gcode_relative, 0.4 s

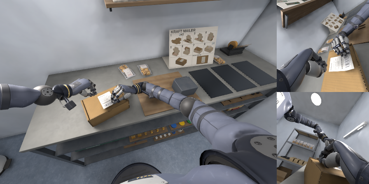R 492 12 927, -38 85 -37, 6 42 91, 0, tips 15 41 124, 21 53 125, 4 51 126, -13 48 122, -28 50 109. L 548 109 966, 23 -25 -94, -63 69 -34, 0, tips 14 -39 124, 21 -48 125, 4 -49 125, -12 -51 122, -27 -53 109. Base. Head -16 50. Camera 124 -21 1421, 62 -17 -77, -27 -96 0

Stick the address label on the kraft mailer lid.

T1 G91 G1 X0.4 Y-2.2 Z-0.3
T1 M100 (thumb) -1.2 -1.0 0.0
T1 M100 (ring) 0.6 -1.3 -1.2
